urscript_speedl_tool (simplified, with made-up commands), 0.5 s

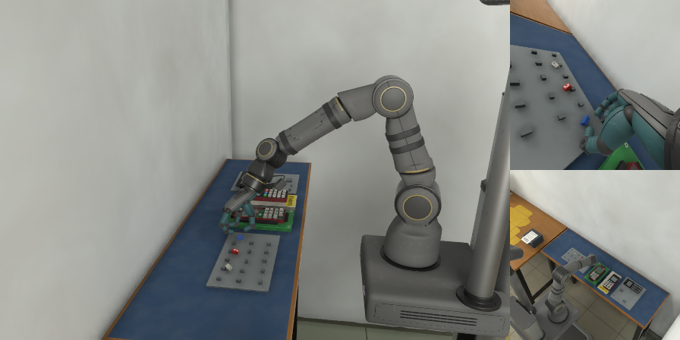R -43 523 958, 7 98 -17, -95 2 -31, 14, tips 14 21 90, 14 58 92, 5 37 62. Base. Camera 538, 0 35 94, 100 0 0

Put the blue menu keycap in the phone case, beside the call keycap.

speedl(in_tool([-0.006, 0.001, 0.007, 0.00, 0.54, -0.01]), a=5)
rq_move(210)
set_thumb([0.000, 0.000, 0.000])
set_index([0.000, 0.000, 0.000])
set_middle([0.000, 0.000, 0.000])
set_base([0.000, 0.000, 0.000])
